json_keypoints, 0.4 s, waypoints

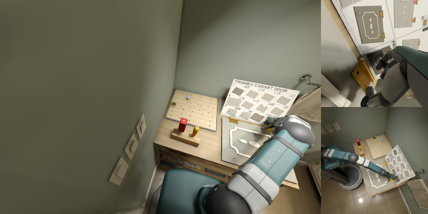R 659 -476 41, -5 -48 -87, 100 -7 -2, 29, tips 16 16 107, 16 77 108, 6 43 73. Base. Camera 13 194 837, 60 18 -78, 28 -96 0
{"arm": {"points": [665.4, -418.1, 145.5, 634.5, -474.5, 41.3, 683.2, -477.9, 40.1], "thumb": [15.9, 16.5, 106.7], "index": [16.3, 77.1, 108.0], "middle": [6.2, 43.4, 73.4]}, "base": [0.0, 0.0, 0.000]}

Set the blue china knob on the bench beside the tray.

{"arm": {"points": [665.4, -418.4, 154.5, 634.5, -474.6, 50.2, 683.4, -477.9, 49.0], "thumb": [15.1, 16.6, 106.7], "index": [16.1, 76.7, 108.0], "middle": [6.2, 43.4, 73.6]}}
